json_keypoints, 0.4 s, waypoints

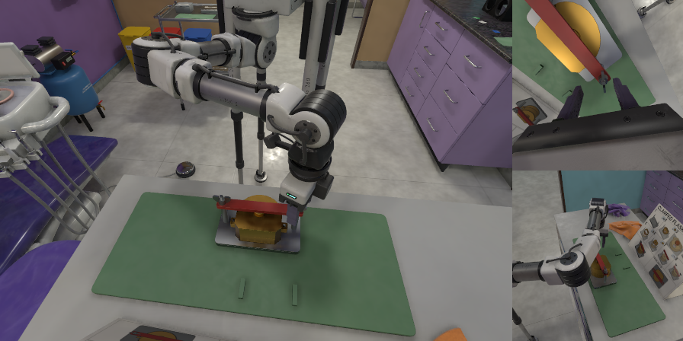R 665 293 130, -1 0 -100, -99 15 1, 56. Base. Camera 965 336 565, -61 -29 -74, -41 91 -1
{"arm": {"points": [666.2, 292.1, 250.2, 702.6, 287.0, 129.9, 627.8, 298.2, 130.6]}, "base": [0.0, 0.0, 0.000]}

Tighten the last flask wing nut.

{"arm": {"points": [697.9, 306.9, 250.2, 734.8, 308.4, 129.9, 659.2, 305.9, 130.5]}, "base": [0.0, -0.1, 0.000]}
